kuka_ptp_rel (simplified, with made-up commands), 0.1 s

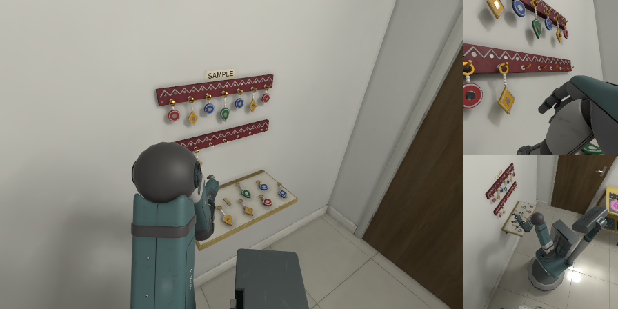R joints 89 23 137 -66 49, 108 -555 965, 47 -75 -46, -59 -65 47, 38, tips 15 10 124, 15 84 126, 6 44 74. Torso joints 537. Base. Head -86 32. Camera -54 84 1511, 6 -85 -53, -100 -7 0

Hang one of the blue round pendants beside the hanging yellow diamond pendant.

PTP_REL {A1 0.27, A2 -3.00, A3 0.86, A4 6.94, A5 -2.66}
GRIP(38.4)
